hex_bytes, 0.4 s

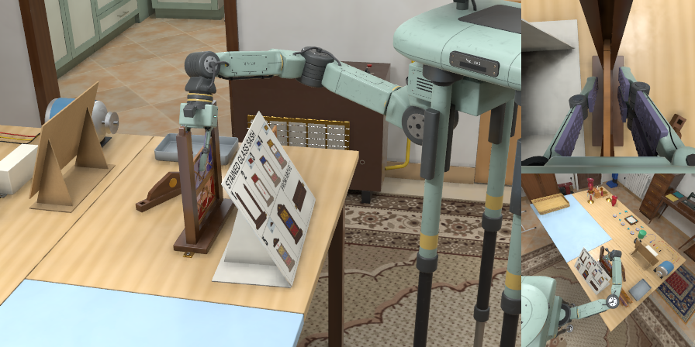R -198 849 1738, -11 89 -44, -97 0 25, 26. Base. Camera 1056, -2 45 89, 100 4 0

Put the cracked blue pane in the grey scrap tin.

7FE800805800800800FFF800800800
